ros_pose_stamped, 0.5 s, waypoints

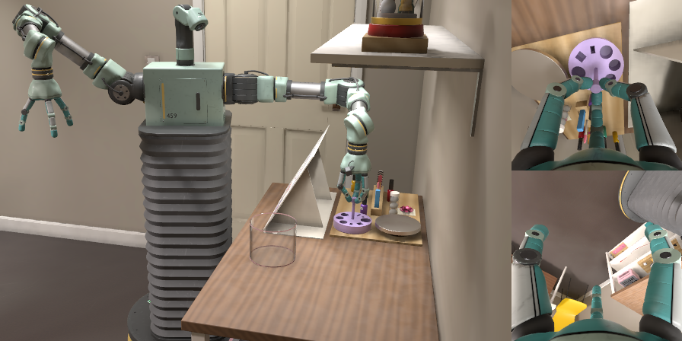R 354 -381 329, 0 0 -100, 0 100 0, 142, tips 0 -82 147, 71 41 147, -71 41 147. L 369 563 109, 0 0 -100, 8 -100 0, 12, tips 0 13 146, 13 -8 146, -12 -7 146. Base. Camera 1986 242 730, -95 1 -31, 0 100 1
right_pose: {position: {x: 0.3545, y: -0.3814, z: 0.3286}, orientation: {x: 0.000, y: -1.000, z: -0.001, w: 0.001}}
right_gripper: {position: 0.1421}
right_thumb: {thumb_x: 0.0000, thumb_y: -0.0818, thumb_z: 0.1467}
right_index: {index_x: 0.0707, index_y: 0.0408, index_z: 0.1467}
right_middle: {middle_x: -0.0707, middle_y: 0.0408, middle_z: 0.1467}
left_pose: {position: {x: 0.3694, y: 0.5626, z: 0.1086}, orientation: {x: 0.999, y: 0.040, z: 0.000, w: 0.002}}
left_gripper: {position: 0.0119}
left_thumb: {thumb_x: 0.0000, thumb_y: 0.0130, thumb_z: 0.1461}
left_index: {index_x: 0.0130, index_y: -0.0078, index_z: 0.1457}
left_middle: {middle_x: -0.0118, middle_y: -0.0067, middle_z: 0.1460}
base: {forward: 0.0000, left: 0.0000, turn_left: 0.000}

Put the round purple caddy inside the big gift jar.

right_pose: {position: {x: 0.3544, y: -0.3815, z: 0.3286}, orientation: {x: 0.000, y: -1.000, z: -0.001, w: 0.000}}
left_pose: {position: {x: 0.3699, y: 0.5625, z: 0.1299}, orientation: {x: 0.999, y: 0.040, z: 0.000, w: 0.002}}
left_gripper: {position: 0.0000}
left_thumb: {thumb_x: 0.0000, thumb_y: -0.0035, thumb_z: 0.1370}
left_index: {index_x: -0.0071, index_y: 0.0041, index_z: 0.1326}
left_middle: {middle_x: 0.0083, middle_y: 0.0050, middle_z: 0.1318}
